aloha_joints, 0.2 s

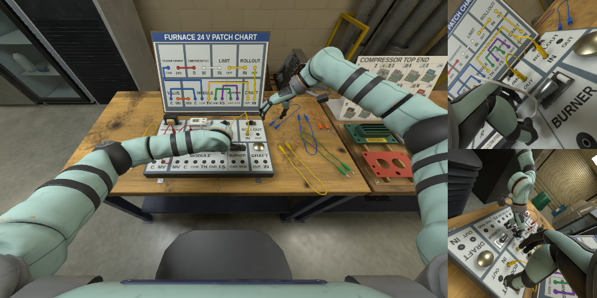R joints 72 56 -56 78 139 -87 -33, 541 -181 193, 0 1 -100, 0 100 1, 55, tips 13 6 104, 20 73 105, 5 73 105. L joints 65 25 -69 94 57 -99 111, 509 2 48, 1 1 -100, -100 0 -1, 20, tips 14 -17 90, 14 -61 92, 5 -37 62. Torso joints 274. Base. Head 0 49. Camera 120 -1 572, 58 0 -81, 0 -100 0
[1.126, 0.443, -1.210, 1.638, 0.987, -1.721, 1.938, 0.24, 0.014, -0.017, 0.090, 0.014, -0.061, 0.092, 0.005, -0.037, 0.062, 1.264, 0.981, -0.984, 1.356, 2.432, -1.520, -0.581, 0.68, 0.013, 0.006, 0.104, 0.020, 0.073, 0.105, 0.005, 0.073, 0.105, 0.274, 0.000, 0.000, 0.000, 0.000, 0.851]

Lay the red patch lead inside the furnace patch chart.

[1.149, 0.461, -1.174, 1.680, 1.047, -1.776, 1.950, 0.23, 0.014, -0.017, 0.091, 0.014, -0.060, 0.092, 0.005, -0.036, 0.062, 1.264, 0.981, -0.984, 1.357, 2.432, -1.520, -0.581, 0.68, 0.013, 0.005, 0.104, 0.020, 0.072, 0.105, 0.005, 0.073, 0.105, 0.274, 0.000, 0.000, 0.000, 0.001, 0.849]
